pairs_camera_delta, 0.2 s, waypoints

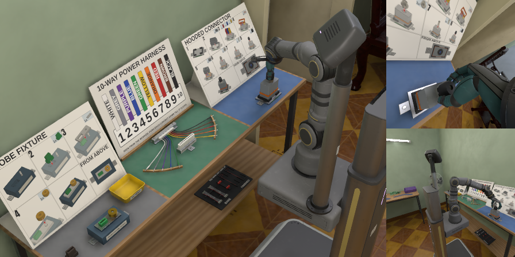R 312 -222 2216, 3 77 63, 14 -63 76, 38, tips 13 14 105, 18 64 106, 3 64 105. Base. Camera 1372, -2 -77 -64

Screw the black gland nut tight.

position x=+0 y=-1 z=+0 rotation rx=-0.6 ry=-19.1 rz=-15.2 thumb thumb_x=+0 thumb_y=+0 thumb_z=+0 index index_x=+0 index_y=-1 index_z=+0 middle middle_x=+0 middle_y=+0 middle_z=+0 | base forward=+0 left=+0 turn_left=+0.0
